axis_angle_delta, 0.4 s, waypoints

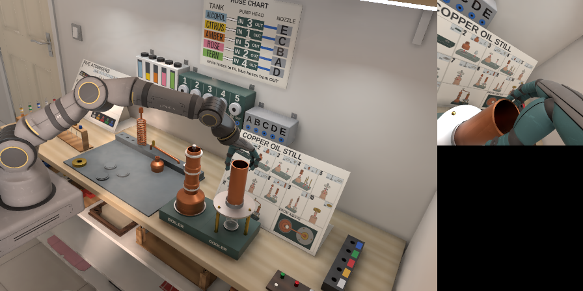R 470 -465 1049, 0 1 -100, 77 -64 0, 63, tips 13 1 105, 20 77 105, 6 77 105. Base. Camera -276 -867 1590, 73 48 -49, 59 -81 9

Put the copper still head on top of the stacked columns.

position: 1.0 3.9 5.5; rotation: 0.00 -0.02 1.00 6.8; gripper: 3.6; thumb: 0.0 1.3 0.0; index: 0.0 -1.4 0.0; middle: 0.0 -1.3 0.0
